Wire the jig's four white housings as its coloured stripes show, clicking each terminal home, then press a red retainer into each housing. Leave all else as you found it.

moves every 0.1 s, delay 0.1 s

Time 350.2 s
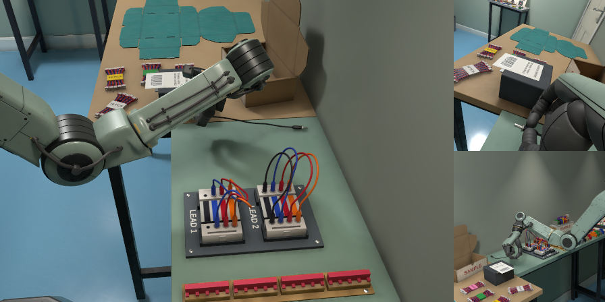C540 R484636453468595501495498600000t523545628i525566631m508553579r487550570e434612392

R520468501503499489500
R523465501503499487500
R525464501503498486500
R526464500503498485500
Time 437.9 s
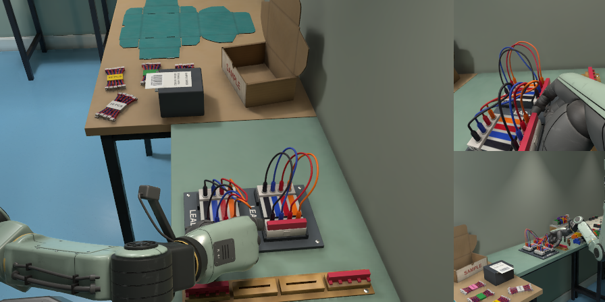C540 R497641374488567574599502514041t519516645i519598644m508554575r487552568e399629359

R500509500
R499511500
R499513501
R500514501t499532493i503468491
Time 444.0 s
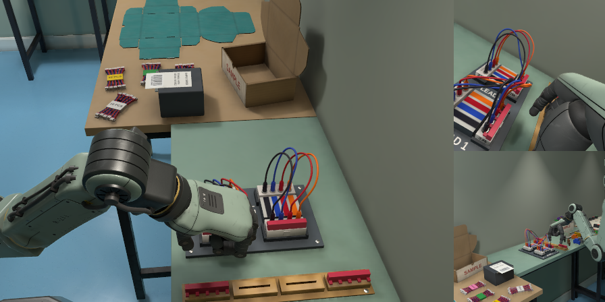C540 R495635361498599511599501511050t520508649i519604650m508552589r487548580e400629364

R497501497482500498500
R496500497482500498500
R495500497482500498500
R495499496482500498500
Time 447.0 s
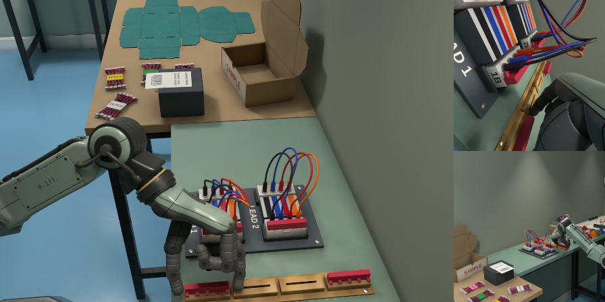C540 R492645349506580440600500510050t520508649i519604650m508552589r487548580e380632369

R500505499
R500500500
hold
hold
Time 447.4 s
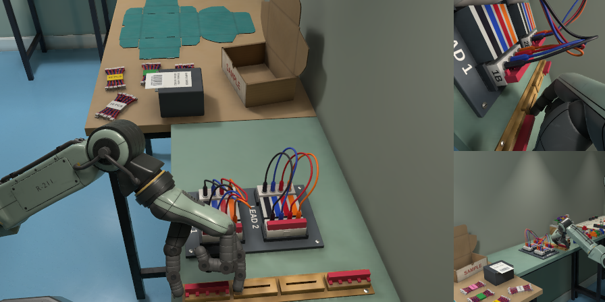C540 R492646349507580440600499510051t520508649i519605650m508552589r487548580e380632369

hold
hold
hold
R500500499t500501500i501498500
R500501499t500503498i501494495
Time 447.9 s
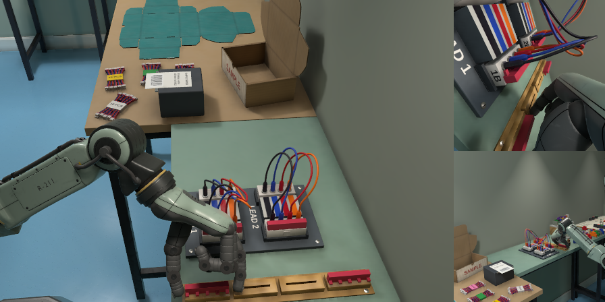C540 R492645349506580440600500510051t520508649i519604650m508552589r487548580e380632369

Rt500507492i501491489
Rt500509488i500494492
Rt500504496i500498498
Rt500503506i500495504m500500499r500500499
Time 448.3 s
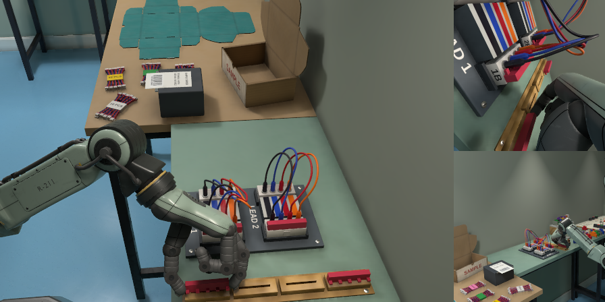C540 R492646348506580440600500510042t519514641i520599641m508552589r487548580e380632369

Rt501507508i501488503m500500496r500500496
Rt502513505i502485501
Rt501515500m500500496r500500496
Rt501516496i501487495m500500496r500500497
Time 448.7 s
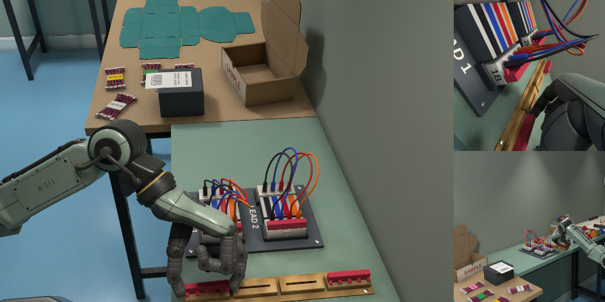C540 R492646349506580440600500510042t520512648i520596645m508552586r487548576e381632369

R500501499t501516495i501487495m500500496r500500497
Rm500500496r500500497
Rm500500496r500501497
hold
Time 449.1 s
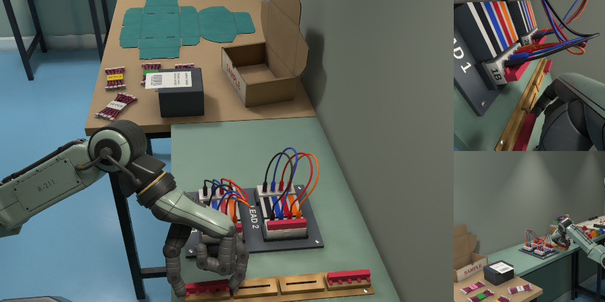C540 R492646348506580440600500509041t520514646i519596643m508552581r487549573e381632369

Rt500514498m500500497r500501497
hold
R500498500i502487498m500501498r500501497
R500496500
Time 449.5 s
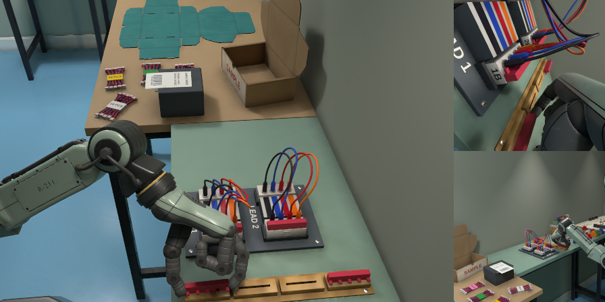C540 R492646348506580440600500510042t520513645i519596642m508552577r487550569e381632369

R500493500
R500491500m500501499r500501499
R500489500
R500488500
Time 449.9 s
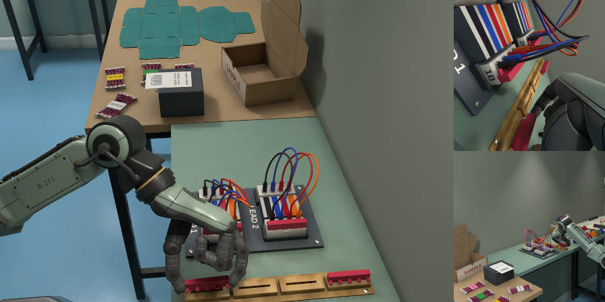C540 R492643348506580440600500510042t520513645i520596643m508553576r487551567e382632370

R500489500
R500492500
hold
hold
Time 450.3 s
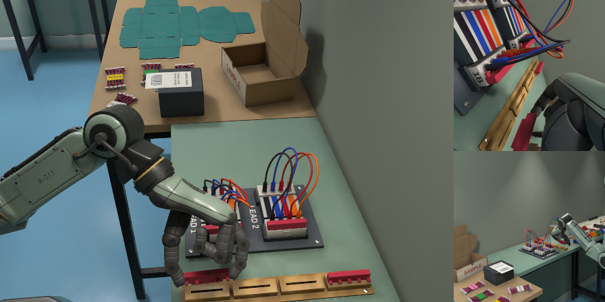C540 R492639348506580440600500510043t520513645i520596643m508554576r487551567e384632370

hold
R502493502t501523497i502480497m500500501r500500501
R506486506t502530494i503474494
R514481513499501499500t502531494i504474494
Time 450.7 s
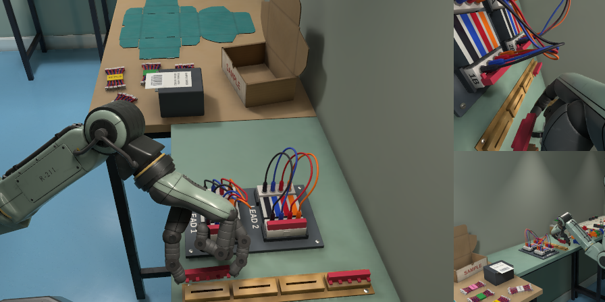C540 R493636349506580440600500510042t519514645i519596643m508554576r487551567e385632370

R523477521499501498500t503531493i504474493m500500499
R526473527499501497500
R525471531499502497500
R521469532500501497500
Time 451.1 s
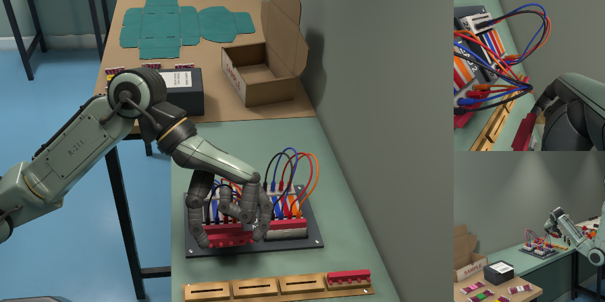C540 R502626359508579439600496508041t520514645i520596642m508554576r487551568e398630373

R517466532500500498500
R514466534500501498500
R513468537501501498500
R511472540
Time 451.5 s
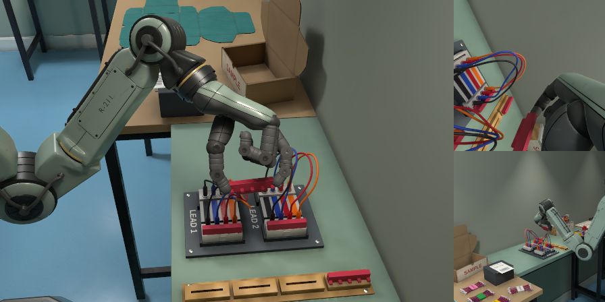C540 R510611374509578439600493506041t520514645i519596642m508554575r487551568e414625381

R509477543501500499500
R509485545
R510494545502500500500
R511512541503500502500
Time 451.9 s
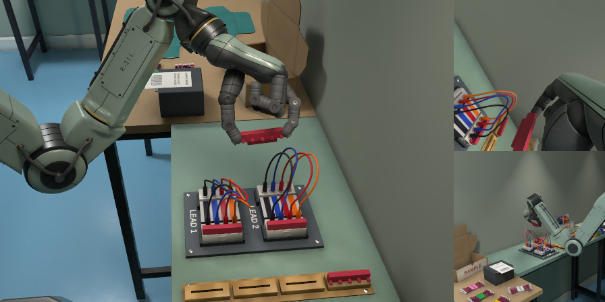C540 R514602394510579440599491506041t520515645i519596642m508554575r487551568e424618393

R512529533502499503500
R512540523502499503500
R511545515503499504500
R510546510503499504500t501529494
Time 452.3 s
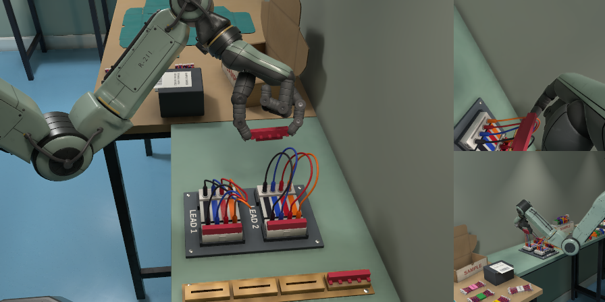C540 R520618408506581442600497506041t520515645i519596642m508554575r487551568e425616398

R509544506502499503500
R507537501501499502500
R505529498501499502500
R503518497
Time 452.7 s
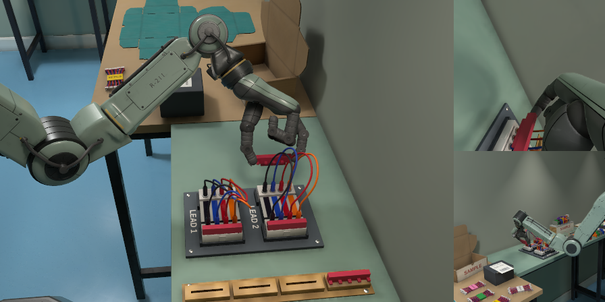C540 R522633410503582443600501507041t519515645i519596642m508554575r487551568e423617397

R501510496501499500500
hold
hold
hold
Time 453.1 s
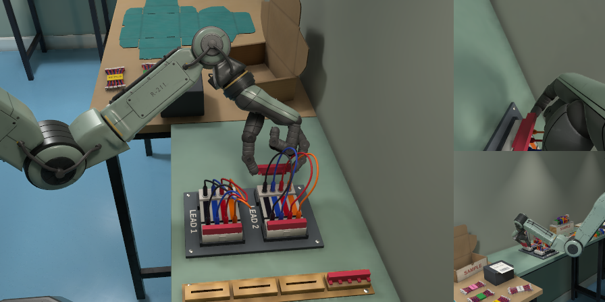C540 R523637409503583444600502508041t519514645i519596642m508554575r487551568e423618395

hold
R500500495
R500501490
R501502488
R501502489500500499500
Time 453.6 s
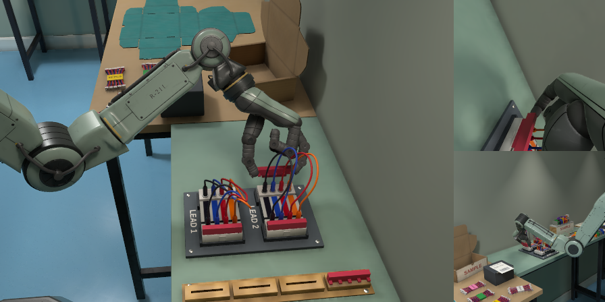C540 R523637407503583444600502508041t519514645i519596642m508554575r487551568e422618394

R501502493
R500503497
R500504499
R500505499
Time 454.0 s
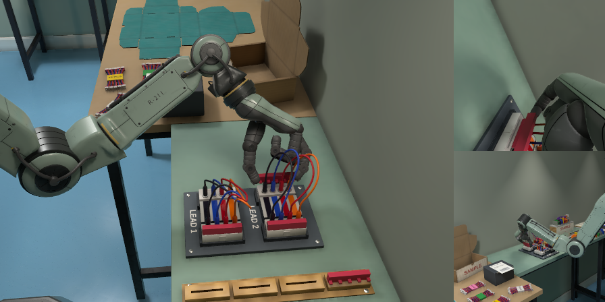C540 R523638403503583444600501508041t519514644i519596642m508554575r487551568e421619392

R500504499
R500504500
R500503500
R500503500
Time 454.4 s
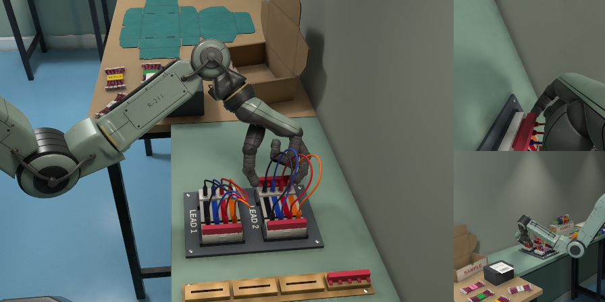C540 R523640403503583444600501508041t519514644i519596642m508554575r487551568e420620392

hold
hold
hold
R500502500t503533493i504471491
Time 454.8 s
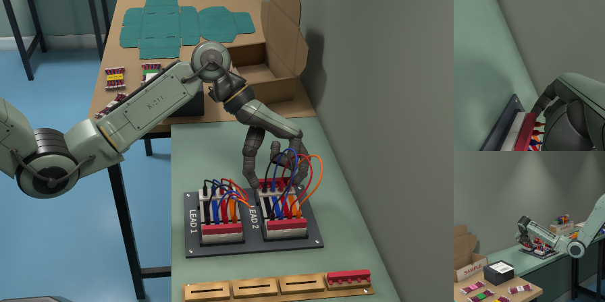C540 R523641403503583444600501508041t519514644i519596642m508554575r487551568e420620392

R500504500t504533493
R500506500i505471491
R499507500
R499510500
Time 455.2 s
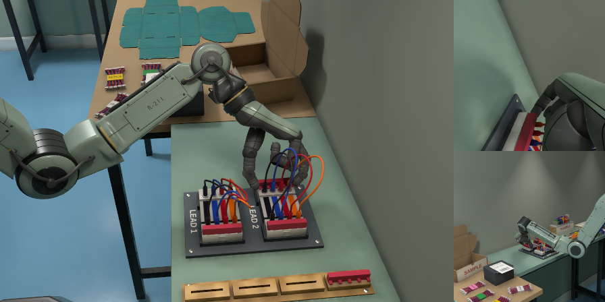C540 R524642403504583444600501508041t519514644i519596641m508554575r487551568e420620392

R500513500
R499514500
R499515499t506533493
R499515499
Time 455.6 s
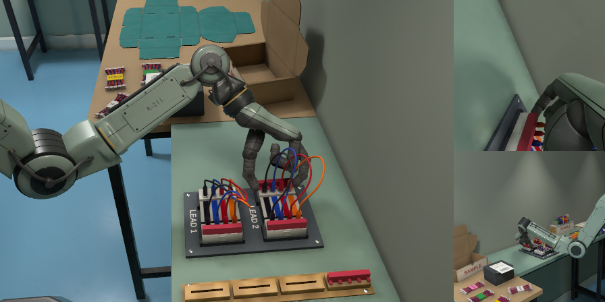C540 R524643403504583444600500507041t516514644i519596641m508554575r487551568e420620392

hold
R499511499
R499507499
R499505499
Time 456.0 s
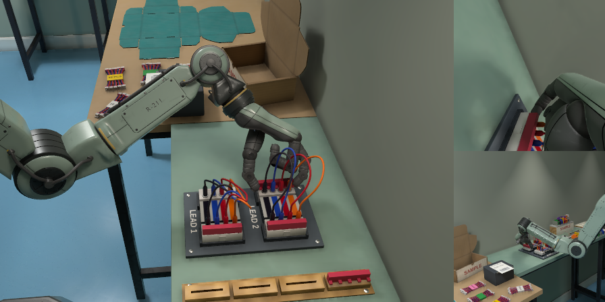C540 R524643403504583444600499507041t516514643i520596641m508554575r487551568e420620391

R499503500
hold
hold
R500500500500500500500
hold
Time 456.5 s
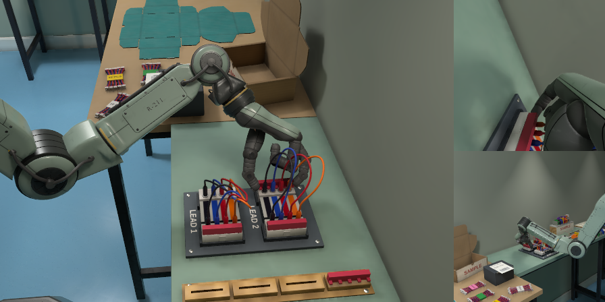C540 R524642403504583444600500507041t517514643i520596641m508554575r487551568e420620391

hold
hold
R500500500500500500500
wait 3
Rt504531493i504471491
R500501500t504529495i503475494m500500502r500500501
R499503501500499501500t501516501i501488503m500499506r500498505
R499504501t500502505i500503509m500499510r500497509
R499504500500500501500t498497504i500508508m500501509r500500508
